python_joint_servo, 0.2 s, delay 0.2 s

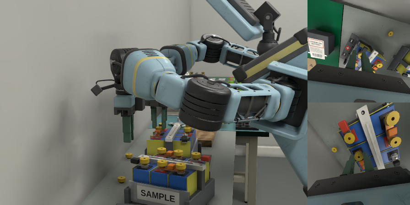R joints 141 7 -107 84 -69 78 163, 515 18 142, 0 0 -100, -100 2 0, 25. L joints 138 73 -89 109 99 -103 48, 456 404 203, 0 0 -100, 18 -98 0, 16. Torso joints 331. Base. Camera -34 1432 511, 37 -91 -18, -93 -37 -2
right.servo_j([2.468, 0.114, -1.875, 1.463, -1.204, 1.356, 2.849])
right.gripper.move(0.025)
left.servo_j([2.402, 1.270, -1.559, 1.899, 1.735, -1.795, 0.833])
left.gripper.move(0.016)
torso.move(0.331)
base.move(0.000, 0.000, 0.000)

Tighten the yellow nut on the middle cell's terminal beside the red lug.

right.servo_j([2.467, 0.111, -1.874, 1.453, -1.195, 1.365, 2.850])
right.gripper.move(0.040)
